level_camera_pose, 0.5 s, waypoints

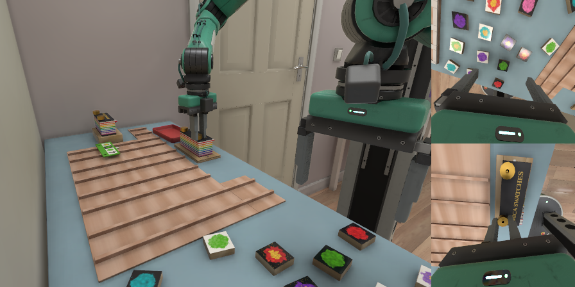R -49 234 710, 0 100 -1, 67 1 74, 22. L 170 167 282, 0 100 0, -71 0 70, 110. Base. Camera 304, 0 34 94, 100 0 0
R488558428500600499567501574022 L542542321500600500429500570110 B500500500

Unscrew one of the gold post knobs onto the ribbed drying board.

R487558428499600500460500592000
